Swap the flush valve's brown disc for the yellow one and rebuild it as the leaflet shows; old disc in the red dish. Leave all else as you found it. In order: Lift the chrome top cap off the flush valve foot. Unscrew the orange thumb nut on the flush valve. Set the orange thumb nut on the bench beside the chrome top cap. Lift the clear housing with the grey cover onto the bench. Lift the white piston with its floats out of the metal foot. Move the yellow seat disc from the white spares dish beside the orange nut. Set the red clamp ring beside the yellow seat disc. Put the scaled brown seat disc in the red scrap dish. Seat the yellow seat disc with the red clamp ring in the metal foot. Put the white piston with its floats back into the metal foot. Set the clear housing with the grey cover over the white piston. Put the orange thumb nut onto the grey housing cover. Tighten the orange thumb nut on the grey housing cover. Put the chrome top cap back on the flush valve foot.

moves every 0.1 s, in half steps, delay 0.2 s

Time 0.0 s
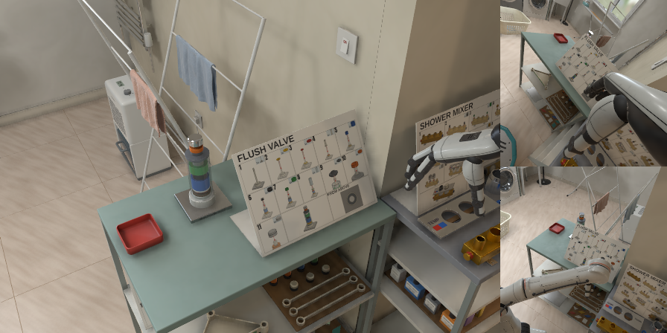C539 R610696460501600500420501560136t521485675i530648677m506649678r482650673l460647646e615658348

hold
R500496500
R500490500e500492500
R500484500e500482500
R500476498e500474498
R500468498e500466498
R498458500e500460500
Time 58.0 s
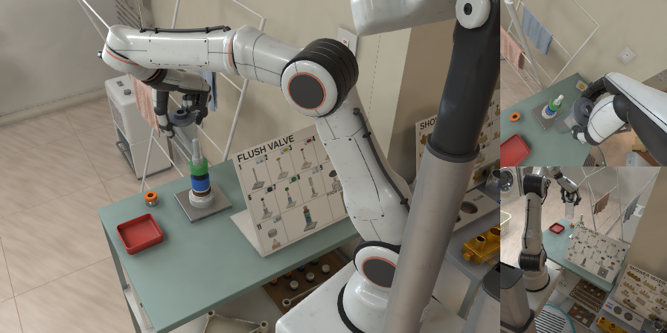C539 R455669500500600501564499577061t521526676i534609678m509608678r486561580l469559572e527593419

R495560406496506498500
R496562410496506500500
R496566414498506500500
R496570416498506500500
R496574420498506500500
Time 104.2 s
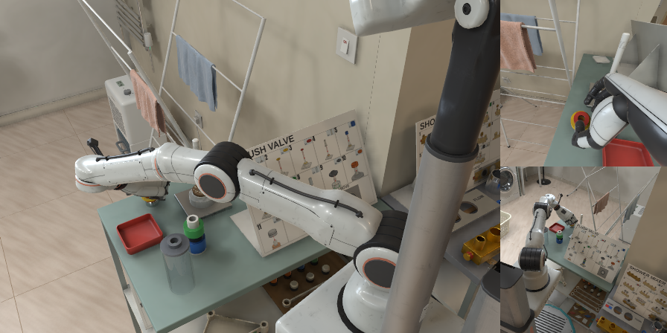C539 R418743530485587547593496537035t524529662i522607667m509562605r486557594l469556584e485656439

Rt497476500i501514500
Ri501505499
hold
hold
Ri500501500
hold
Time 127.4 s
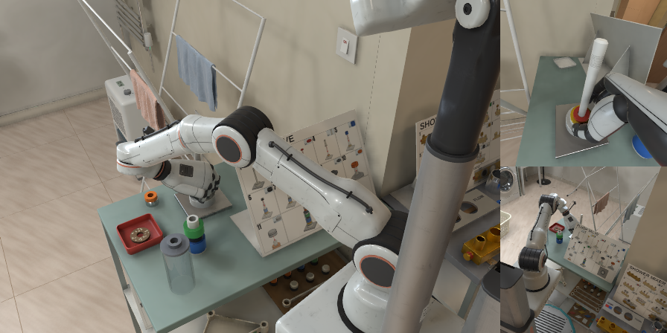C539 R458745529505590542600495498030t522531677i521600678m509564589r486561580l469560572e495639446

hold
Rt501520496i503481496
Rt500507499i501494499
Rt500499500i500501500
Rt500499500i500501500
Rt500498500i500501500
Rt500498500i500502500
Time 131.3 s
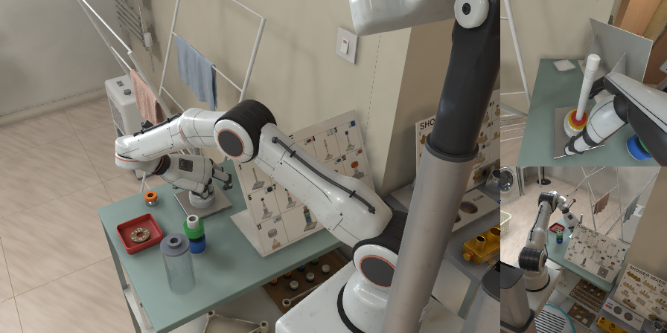C539 R458738528504591542600495499127t521492677i534639679m509640678r486557594l470556584e496635445

R503398488488490501500t500512500i500487500m500488500
R505398482488490499500t500513500i500487500m500488500
R502398474488492499500t500512500i500488500m500488500
R501400464488492499500t500510500i500488500m500488500
R503406452488490499500t500510500i500488500m500488500
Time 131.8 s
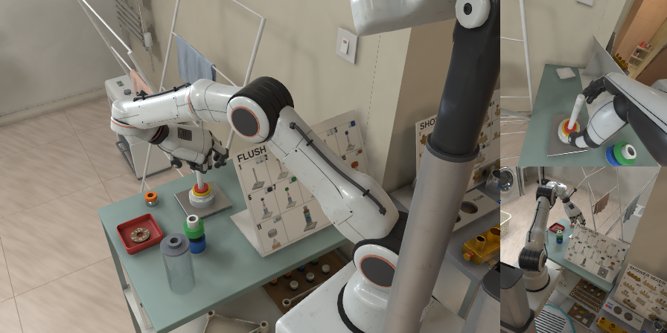C539 R458713525501595533600496508087t521512677i534619678m509621678r486557594l470556584e503620441

R504416442488490499500t500509500i500488500m500488500
R503426428488492499500t500509500i500489500m500488500
R502442418488492499500t500509500i500495500m500495500
R502464412488490497500t500499500i500499500m500499500
R502486410488490497500t500507499i500495499m500495499r500500499l501500499
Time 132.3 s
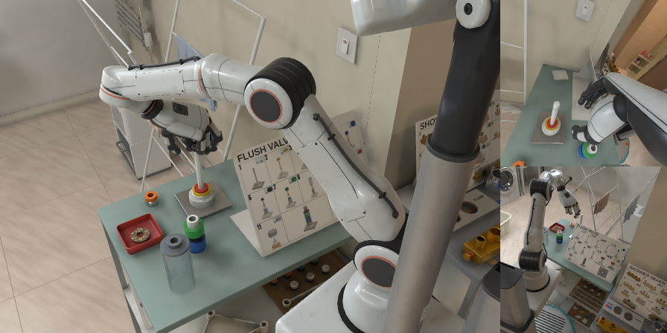C539 R458691508498598522598498518053t521527677i534601678m509601678r486557594l470556584e512607431

R502522416488492497500t500501500i500499500m500498500r500500501l501500500
R501552430488492497500t500504500r500500501
R500580450486492497500t500508499i499497500m500497499r500500499
R502592468486490497500t501519496i499490498m500491497r500500496l500500497
R503598480486490497500t500501500i500499500m500499500r499500500l500500501
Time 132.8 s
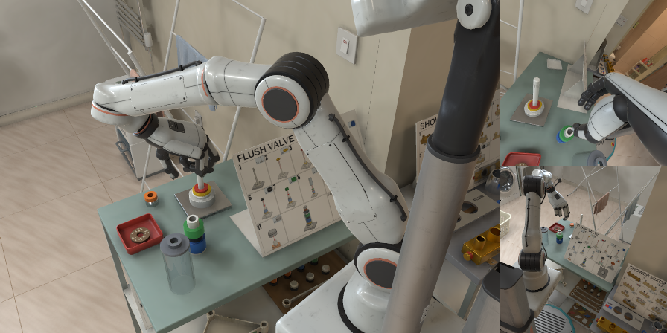C539 R457695486498599511596499527046t521532676i534599678m509599678r486557594l470556584e516600422

R503590490488492499500t500493502i501505501m500505502r500500502
R504570496492494501500
R504550500494494500500t500496501
R504526500
hold
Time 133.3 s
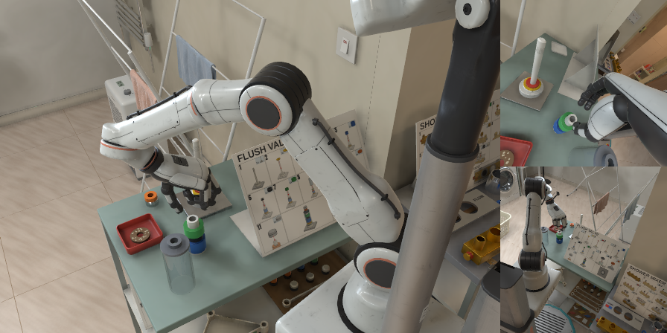C539 R457719482500600501594499534044t522534677i534599678m509599678r486557594l470556585e510605425

hold
hold
hold
R500518500
R500538500
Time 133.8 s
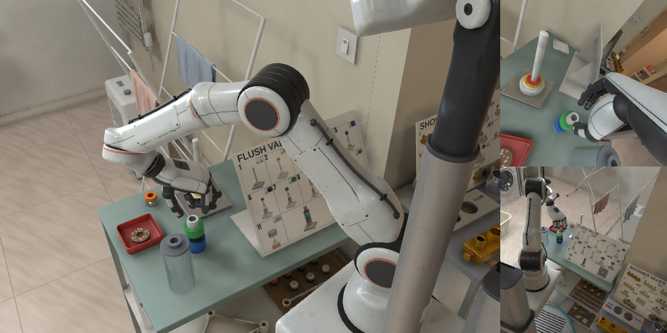C539 R457721482500600500594500535044t522534677i534599678m509600678r486557594l470556585e509606425

R502542500
R502532500
R502522498
R504514498
R504506500
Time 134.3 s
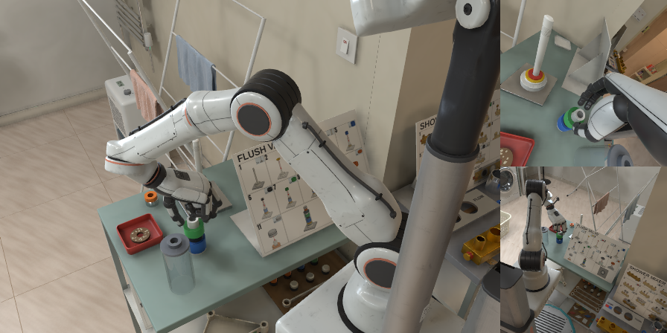C539 R457730482500600500594499535044t522534677i534599678m509600678r486557594l470556585e506610427

hold
hold
Rt500505500i500497500m500496500
R502498500t500510500i500491500m500491500
Rt500504500i500495500m500496500
Rt500510498i499495499m500495498r500501498l500500498
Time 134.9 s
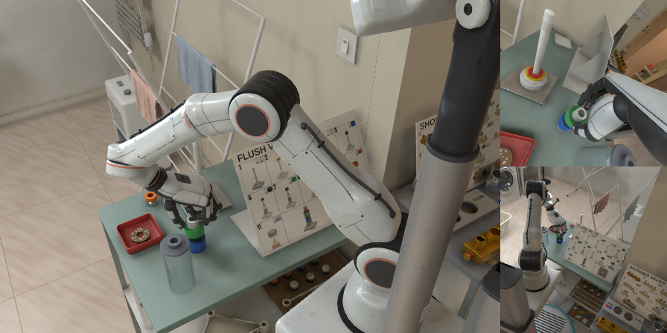C539 R457732482500600500594500535040t522537677i534597678m509597678r486557594l470556585e505610427

Rt501521494i498491497m500490496r500500496l500500496
Rt503532489i498485495m499485494r500500496l501500496
Rt504530489i498483495m499487495r500500496l501501496
Rt504527491m499489496r500500496l501501496
Rt503519494i498487496m500492497r500500496
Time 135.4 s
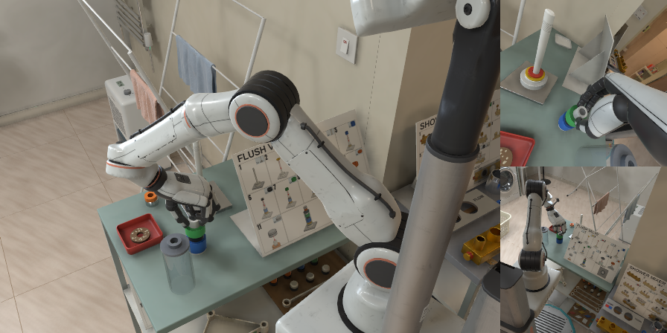C539 R457732482500600500594500535022t521547675i534591677m509589676r486557590l470556581e505610427

Rr499501496l500501497
Ri498488497r499501496l500501497
Rr500501496l500501497
hold
Rr500501497l500501497
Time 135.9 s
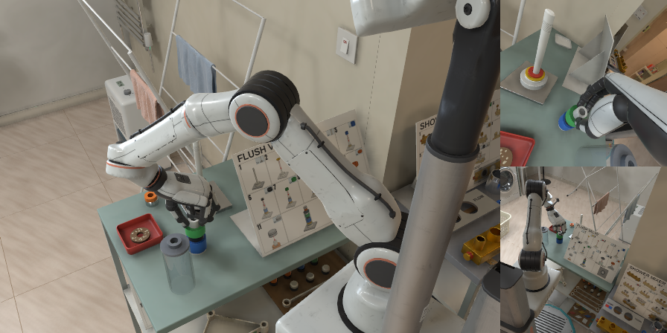C539 R457732482500600500594500535022t521547676i534591678m509588676r486558584l470558576e505610427

hold
R502496500r499502498
R502482500
R502464500
R504442502500498500500i498487496r500502499
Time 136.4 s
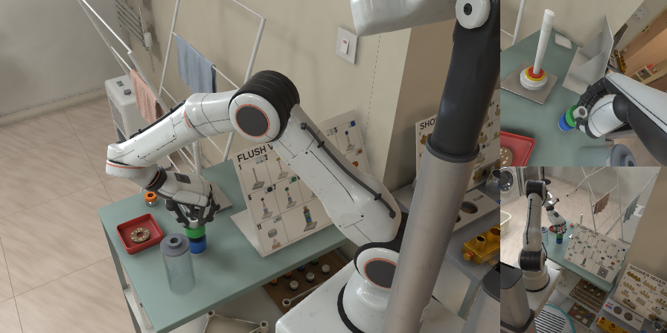C539 R457731482500600500594500535022t521547676i534591678m509588676r486559580l469559572e505610427

R504424506500496500500t503521493i498486496
R505410514500494500500t503524491i498485495m500490496
R505404520500494500500t504528490i498483495m500489496
R506404526498496500500t504529489i497482494m499488495
R504404534498496500500m499488495
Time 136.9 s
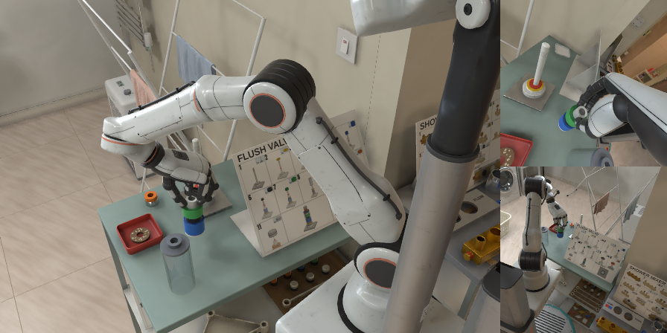C539 R457712484500600500592500538022t521547675i534591678m509588676r486561579l469559572e511604424

R507408544500496498500
R508412550502494498500
R508418556
R508422562500496500500
R509426570500494500500
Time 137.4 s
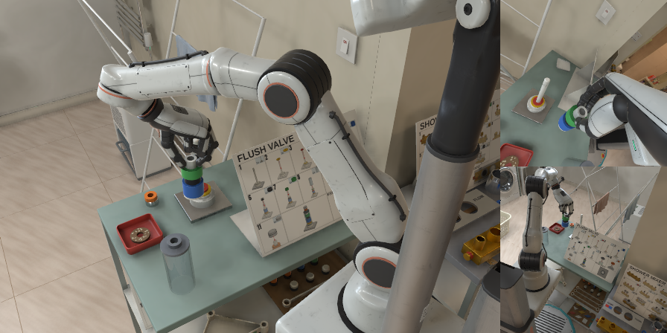C539 R458687495500600500590500543021t521547675i533591678m508588676r486561579l469559572e517600425

R509432574500494500500
R509440574502496500500
R509448572502496500500
R506462558502496500500
R505472544
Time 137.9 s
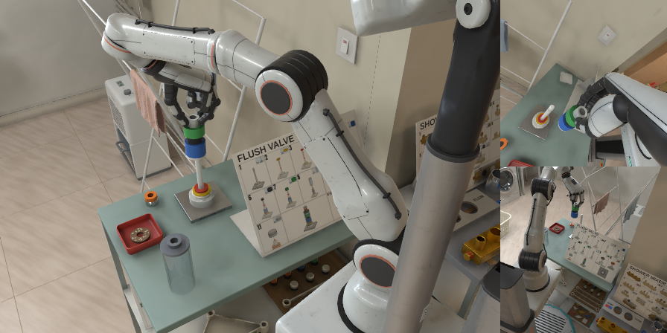C539 R460669513500600499589500546021t521547675i533591678m508588676r486561579l469559572e517603432

R504484522502498502500
R505494508
hold
hold
hold
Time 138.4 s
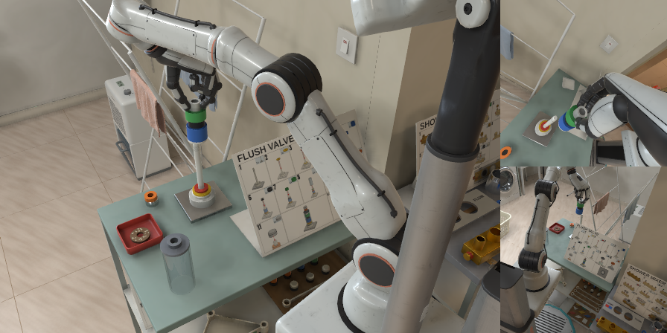C539 R461664521500600499588500548021t521547675i533591678m508588676r486561579l469559572e515607437

R491500517504500498500
R482504533506500496500
R480518535506500496500
R488526525506500498500
R495524512
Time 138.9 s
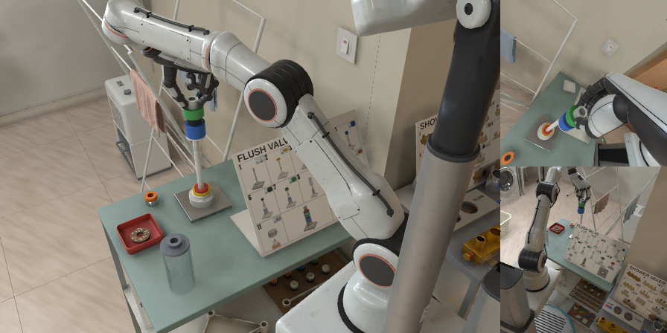C539 R458665526502600502588497548021t521547675i533591678m508588676r486561579l469559572e512611439

R500518502
R502516500
R502518500
R502526500
R504536500
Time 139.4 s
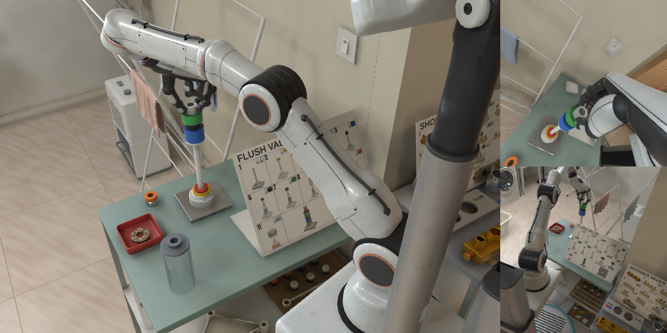C539 R457672529503600504588495548021t521547675i533591678m508588676r486561579l469559572e509615441

R504552498
R502566500
R502574500
R502574500
R504576498
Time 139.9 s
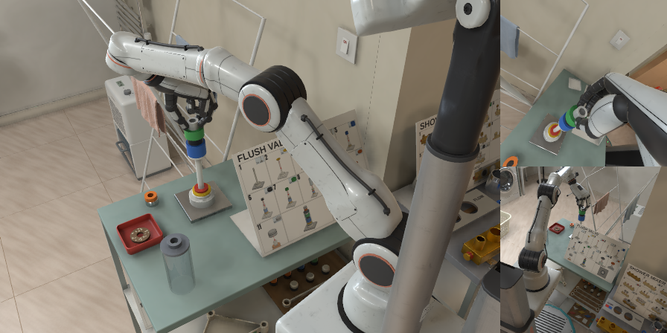C539 R457686529503600504588495548021t521547675i533591678m508588676r486561579l469559572e509615441

R502574498
R502574500
R502568500t504528490i497481493
R502550500
R502532500
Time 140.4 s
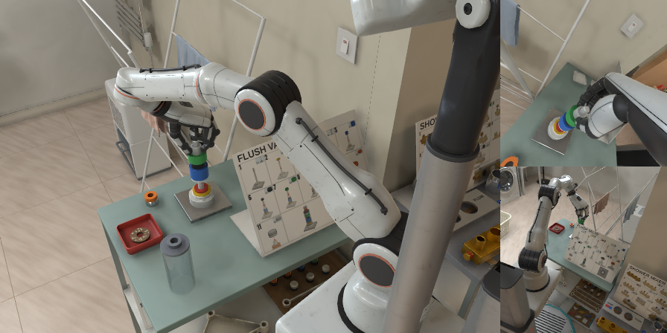C539 R457708529503600504588495548021t521547675i533591678m508588676r486561579l469559572e507618443

R502520500
R502516500500500500500
hold
hold
hold
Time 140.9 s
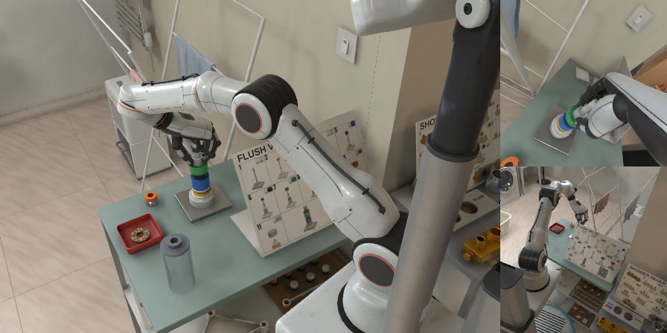C539 R457716529503600504588495548021t521547675i533591677m508588676r486561579l469559572e505621444

Rt502514496i499491498m500494498
Rt501500500i500499500m500499500
Rt500499500i500501500m500501500
Rt500499500i500502500m500502500
Rt500499500i500502500m500502500
Rt500498500i500502500m500502500
Rt500492500i500505500m500506500r500498505l501498505
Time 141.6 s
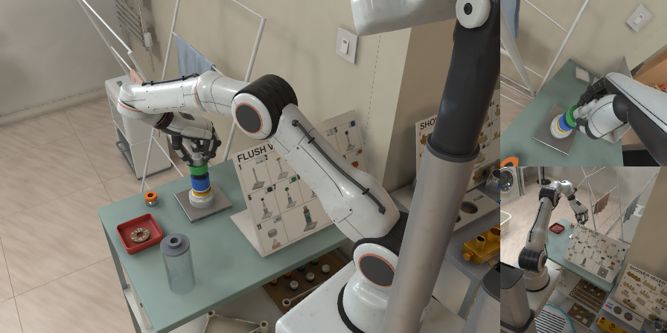C539 R457716529503600504588495548026t520545676i533594678m508590677r486561579l469559572e505621444

Ri500505500m501508501l500498505
Rt501494501i500502500m501505501r500497510l501498508
Ri500499500m501501501l501499506
Rr500500505l501499506
Rm500499500r500500503l500500502
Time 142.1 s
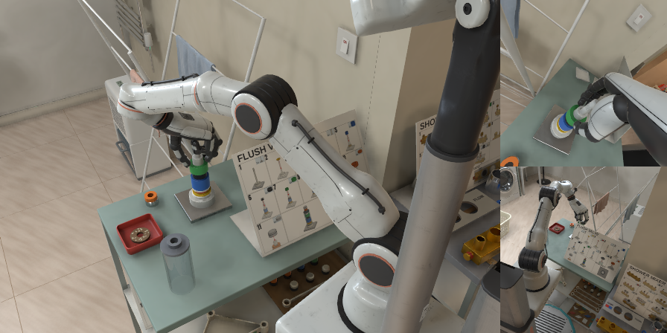C539 R457716529503600504588495548041t521536676i533598678m509598678r486558588l469556579e505621444

Rr500500503l500500502
Rl500500502
hold
R502488500
R502472498
R504448498
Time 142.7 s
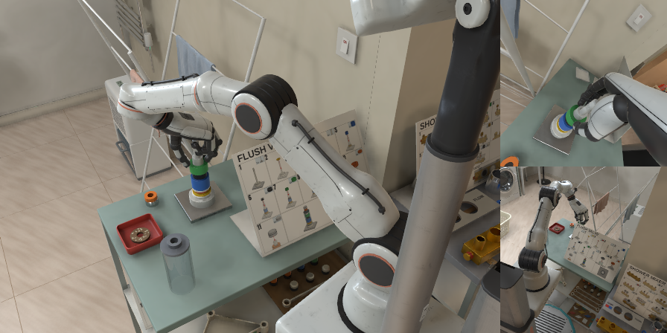C539 R457715529503600504588495548040t521536677i533597678m509597678r486558593l469556585e505621444

R504424500
R504410500t500494500i500505500m500505500
R502408496t500489500i500511500m500511500
R501424482498496500500t500484500i500515500m500516500
R499442458498494500500t500484500i500516500m500516500
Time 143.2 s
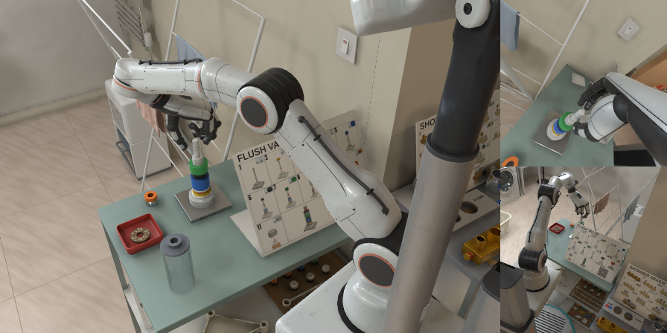C539 R457697529503600504588495548046t521533677i533600678m509600678r486558593l469556585e508617442

R499466430498494500500i500510500
R497488408498492500500
R497504396498492500500
R496516392498492500500
R495524398498492500500
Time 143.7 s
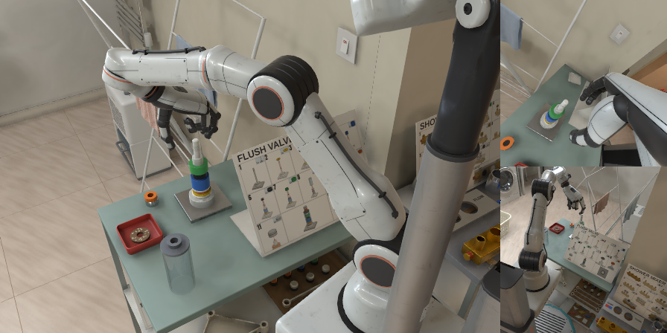C539 R455687512501600503584497554082t521515677i534618678m509618678r486558593l469556585e513606433

R495528396496492500500
R497530398496492500500
R497532398496492500500
R497536398496492500500
R497536400496492500500
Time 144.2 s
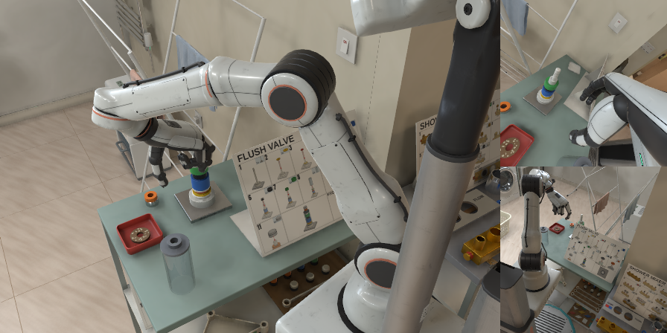C539 R453695483501600503580498560082t521515677i534618678m509618678r486558593l469556585e518598419

R497536404496492500500
R498536410496492500500
R498530422496494500500
R500522440496496500500
R499514462496496500500
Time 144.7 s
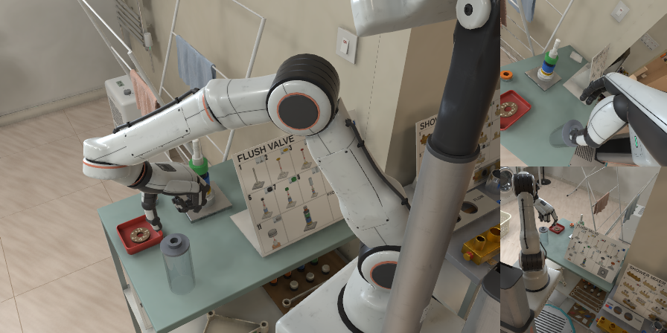C539 R451705457500600501575499566082t521515677i534618678m509618678r486558593l469556585e520595410

R501506484
hold
hold
hold
hold
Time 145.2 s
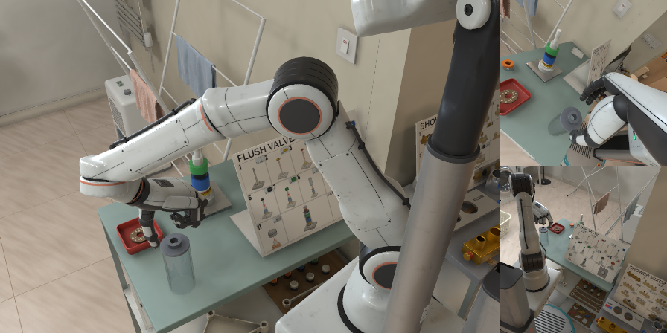C539 R451708450500600500574500568082t521515677i534618678m509618678r486558593l469556585e519595407

R500520500
R498542500
R500562500
R502566502
R504554502
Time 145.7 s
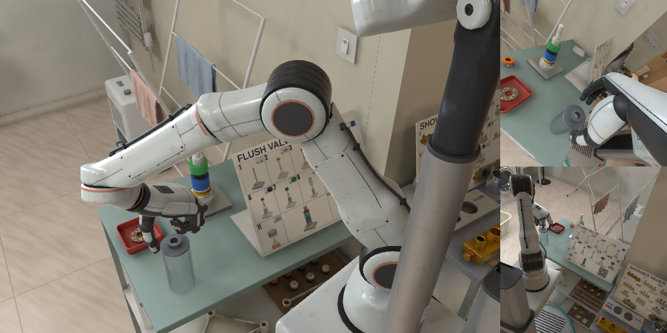C539 R450714450501600500574500567082t521515677i534618678m509618678r486558593l469556585e517596407

R504536500
R504522500
R502514500
R502508500
hold
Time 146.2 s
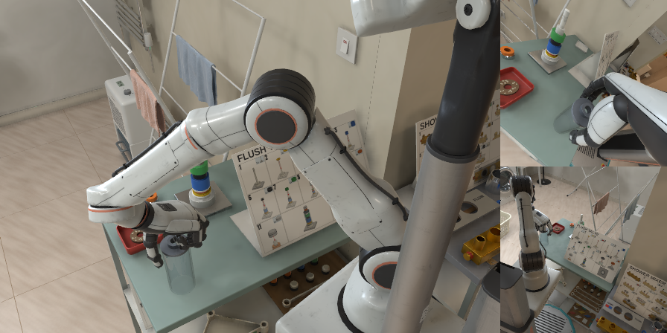C539 R450726450501600500574500568082t521515677i534618678m509618678r486558593l469556585e511600409

hold
Rt500506500i500497500m500497500
Rt500511500i500492500m500492500
Rt500512500i500488500m500488500
Rt500504500i500495500m500490500
Rt500498500i500501500m500495500
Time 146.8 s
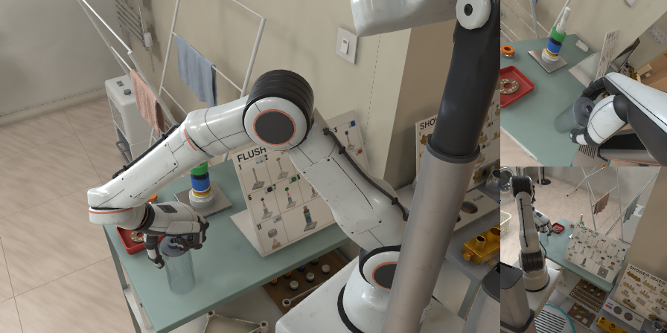C539 R450727450500600500574500568073t521520677i534614678m509615678r486558593l469556585e510601409

Rt501506499i500497499m500498499l501500499
Rt502522497i499490499m500493498r500500497l501500497
Rt502534493i499484498m499487496r500500496l501501496
Rt502535492i498483498m499485496r500500496
Rt503535491i498480496m499482495r500500496l501501496
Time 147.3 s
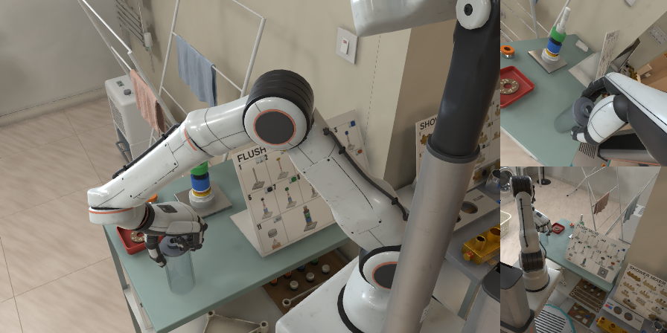C539 R450727450500600500574500568063t521525677i534609678m509608678r486558593l470556584e510601409

Rr500500496
Rt503533492m500483495r500501496l500501497
Rt502532493i499482497m500484496r499501496l500501497
Rt502531493i499483497m500485496r499501496l500501497
Rt502529494i498484498m500486497r499501496l500501497
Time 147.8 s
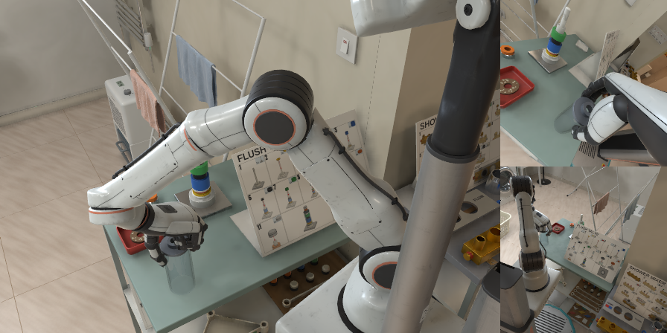C539 R450727450500600500574500568061t521526676i534608678m509607678r486558586l470557578e510601409

Rt502527495i498485498m500487497r500501497l500501497
Rt502526495i498486498r500502498
R502496500t502524496m500488497r500502498
R502482502t502523496i499487498m500489497l500500499
R505462510
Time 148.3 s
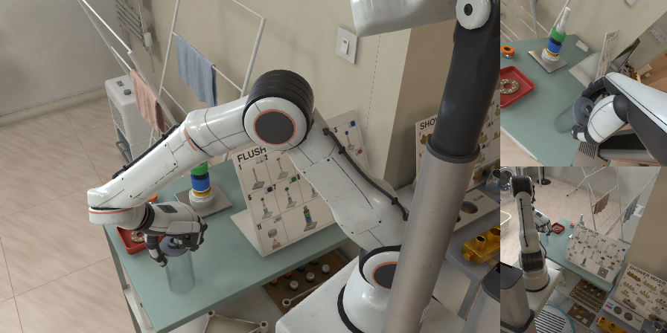C539 R450727450500600500574500568061t521526677i534609678m509607678r486559581l469559573e510601409

R506440528500498502500t502523496
R507426548
R509418564500498500500
R509418572502496498500
R509420574502496500500
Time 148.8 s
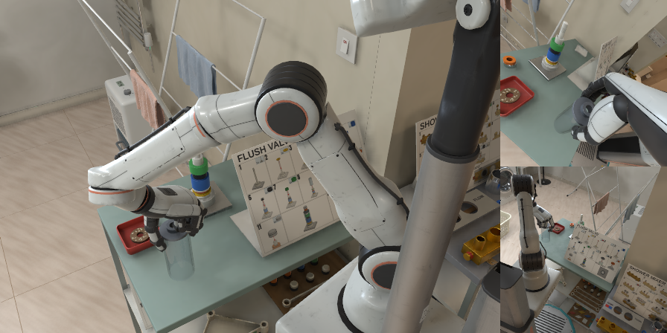C539 R451716456499600500573501568062t521525677i534608678m509607678r486561579l469559572e516597410

R509422576
R510422580502498500500
R510424580502496500500
R512426577
R512424579502498500500
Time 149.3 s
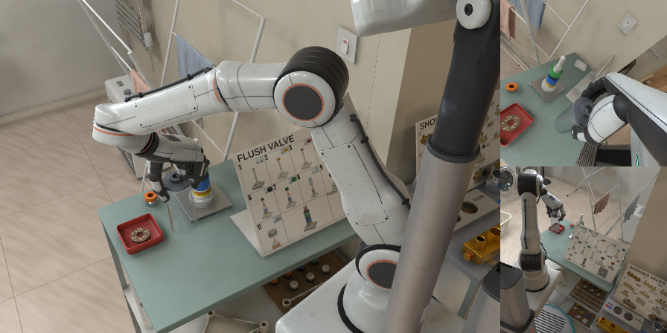C539 R453694477500600499571501570062t521525677i534608678m509607678r486561579l469559572e523594414

R510426582502496500500
R510428582
R510428584502498500500
R510432582502496500500
R510432586
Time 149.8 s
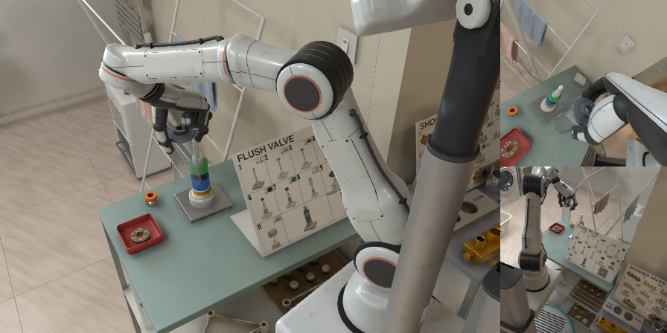C539 R455674499500600499569501572061t521525677i534608678m509607678r486561579l469559572e525595421

R512436585502498500500
R512452579502498500500
R509470570502498502500
R506496550502498502500
R504514528
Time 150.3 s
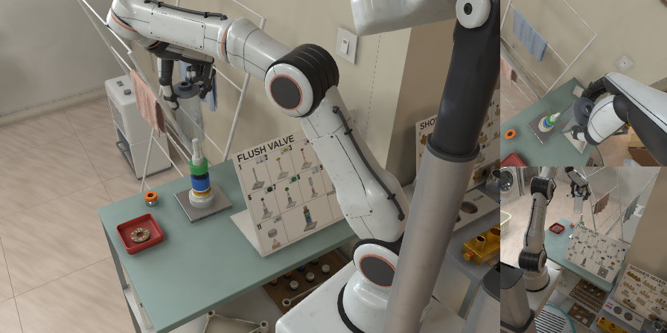C539 R458658522501600499567500574062t521525677i534608678m509607678r486561579l469559572e520601431

R503514510
hold
hold
hold
hold
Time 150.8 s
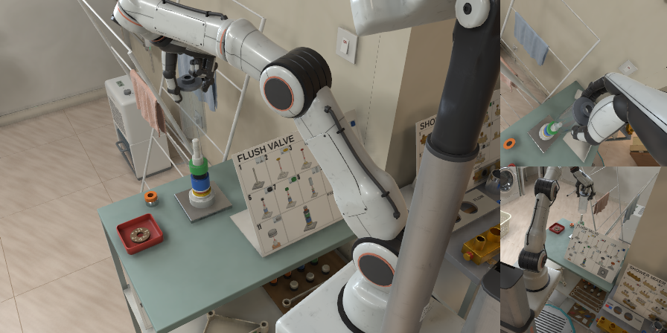C539 R458659530500600499567500575062t521525677i534608678m509607678r486561579l469559572e519604435

R504518500502498500500
R504542500
R504562500
R502568500
R502572500
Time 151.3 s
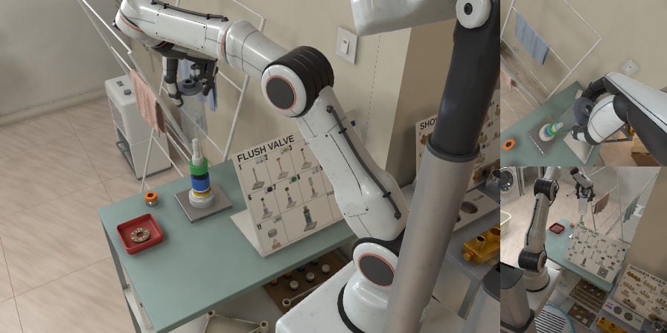C539 R458664530501600500566500575062t521525677i534608678m509607678r486561579l469559572e519603435

R502572500
R504564498
R504552498
R502548500
R502550500
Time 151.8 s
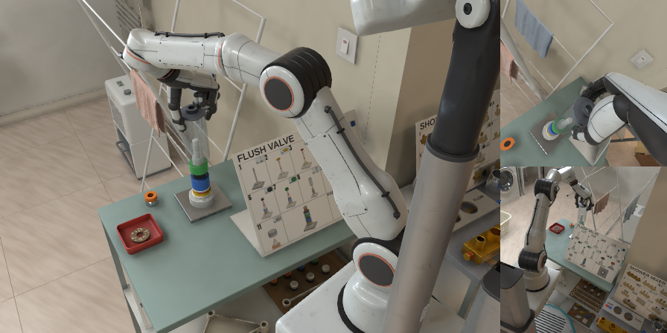C539 R458684530501600500566500575062t521525677i534608678m509607678r486561579l469559572e519604435

R504552500
R504552500
R502544498
R502532498
R502522498
